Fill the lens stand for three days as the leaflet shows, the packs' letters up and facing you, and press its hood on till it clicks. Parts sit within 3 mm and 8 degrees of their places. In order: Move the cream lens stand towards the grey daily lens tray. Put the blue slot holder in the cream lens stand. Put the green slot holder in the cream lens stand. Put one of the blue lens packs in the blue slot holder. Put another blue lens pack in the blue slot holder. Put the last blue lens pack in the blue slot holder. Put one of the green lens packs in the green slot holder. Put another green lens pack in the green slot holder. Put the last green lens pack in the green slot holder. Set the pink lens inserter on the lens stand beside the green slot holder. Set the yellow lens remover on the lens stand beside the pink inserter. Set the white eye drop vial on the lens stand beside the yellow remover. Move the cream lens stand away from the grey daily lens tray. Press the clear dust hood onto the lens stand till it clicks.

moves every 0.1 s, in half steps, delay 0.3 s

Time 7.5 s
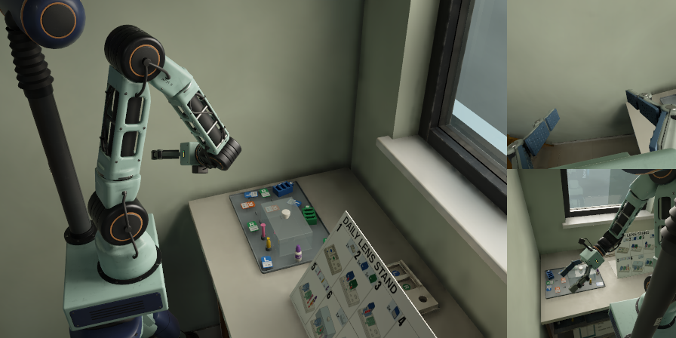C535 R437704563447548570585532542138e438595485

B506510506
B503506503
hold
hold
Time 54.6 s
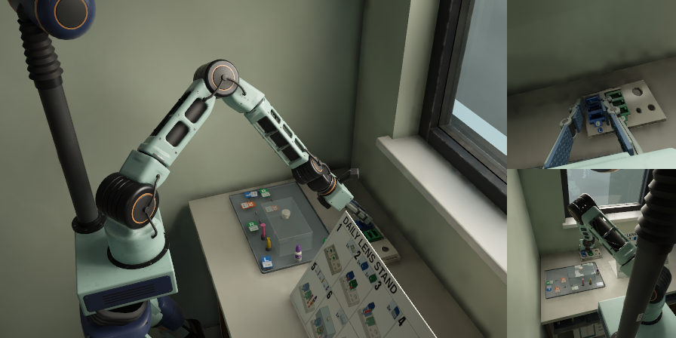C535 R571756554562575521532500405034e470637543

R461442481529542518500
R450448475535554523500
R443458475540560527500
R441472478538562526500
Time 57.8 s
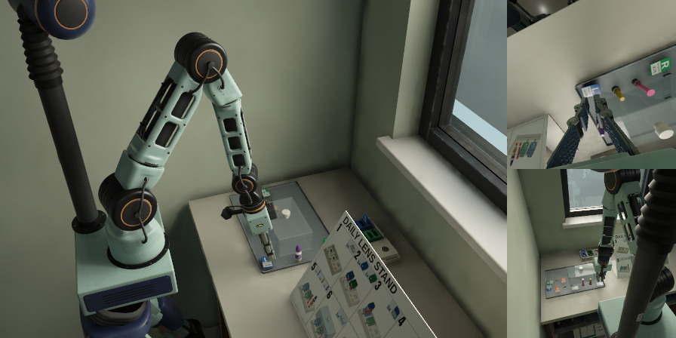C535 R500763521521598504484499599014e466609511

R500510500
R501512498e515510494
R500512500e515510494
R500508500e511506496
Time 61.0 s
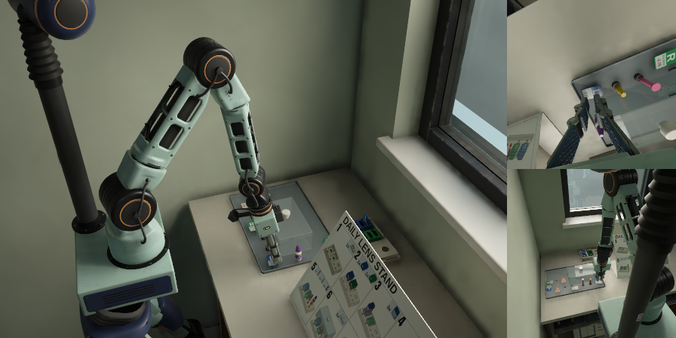C535 R505766522521598504484499599014e470613512

R500434500500502500500
R499442502502518504500
R499454502505538507500
R500468500507556508500
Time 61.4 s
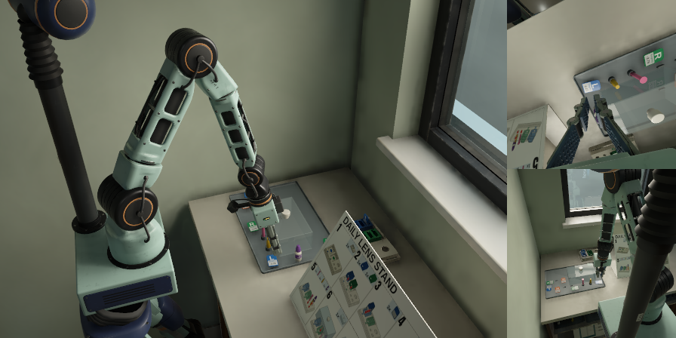C535 R505756522521598504484499599014e461607512

R498478499508566509508
R497486500508572512500
R499492502507572511515
R499498502505572509500e487518541
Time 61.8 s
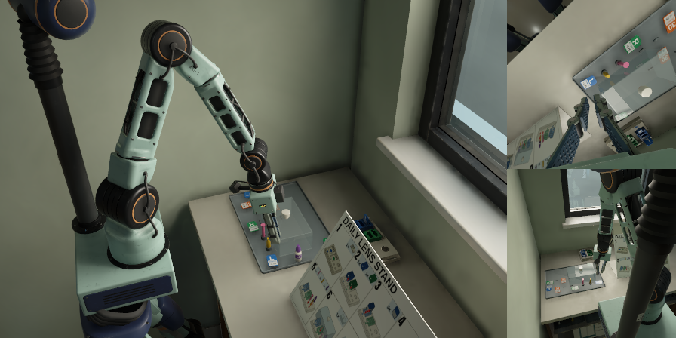C535 R504746522517599503517494598014e448602515

R496502502505572509509
R496512502504572511500
R496522502502574510500
R496540502501570508500
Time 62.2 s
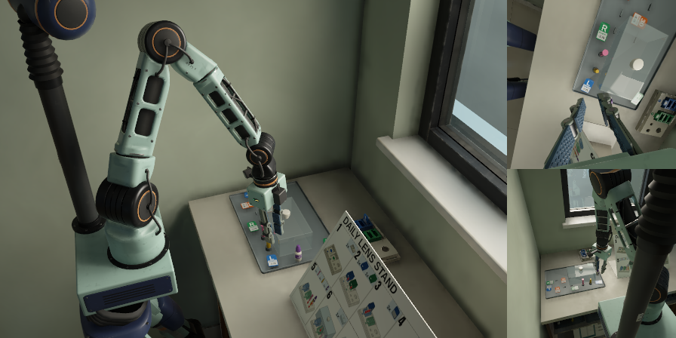C535 R504745522510600501567493574032e444604523

R494554501499560507500
R497562500501540506500
R498564499500520503500
R498552499500508500500
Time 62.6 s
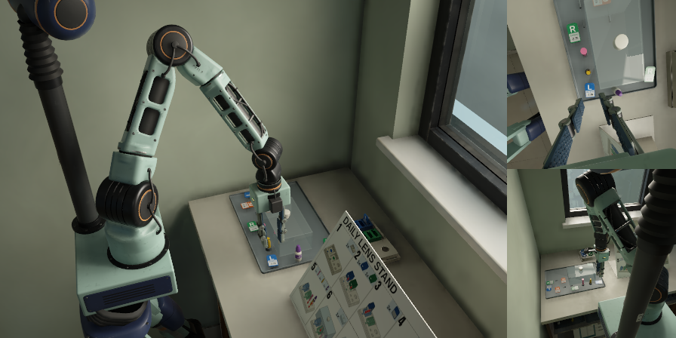C535 R502751523502600500596498529037e447611532

R499534502e521520509
R500516500e509510505
Re504502501
hold
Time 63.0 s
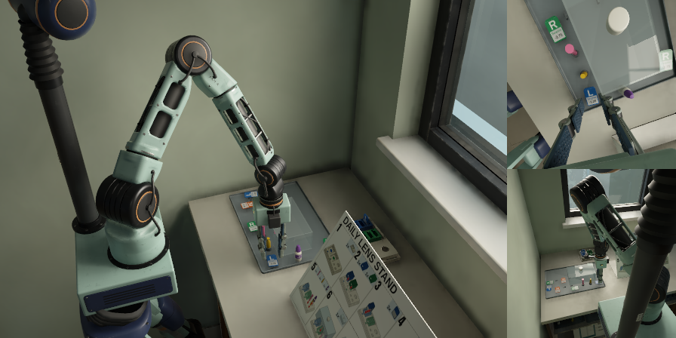C535 R502764523500600499599500515037e455620538

hold
R498512499
R497522500
R499522502
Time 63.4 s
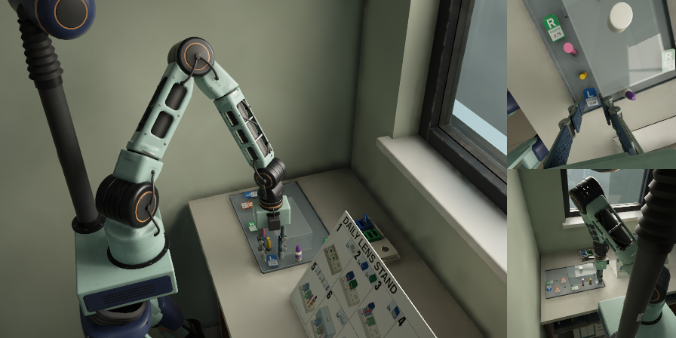C535 R502765523500600499599500515037e457621539

R502514501503500500500
R500506500
hold
hold
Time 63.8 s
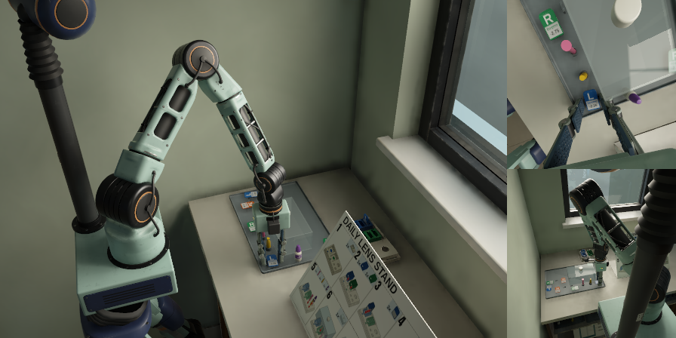C535 R502769523500600500599500515037e459623539

R500500500500500500486
hold
hold
hold
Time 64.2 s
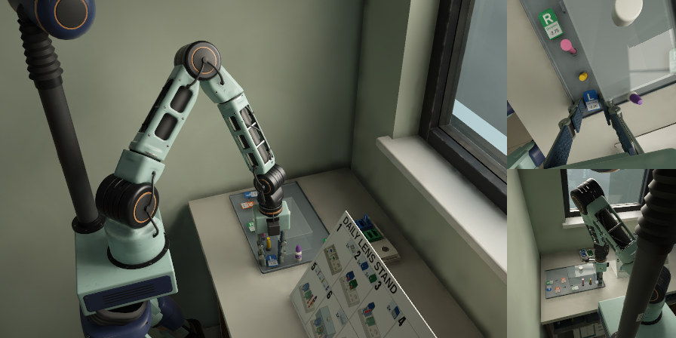C535 R502769523501600500599499515037e461623539

hold
hold
R500482500
R500464500
R500450500
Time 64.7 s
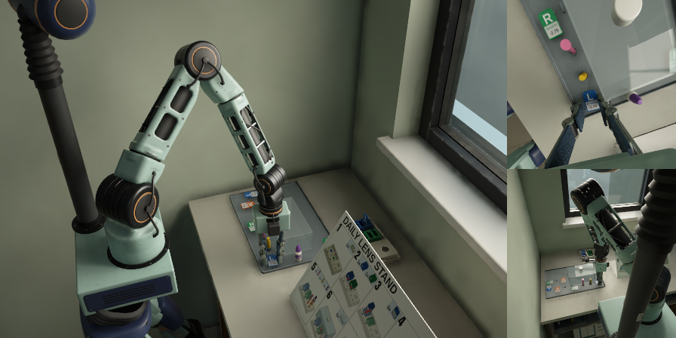C535 R502769523500600501599499515028e461624539

R500442500
R500434500
R503434503497498500500e449472493
R516444515497478500500e463482495
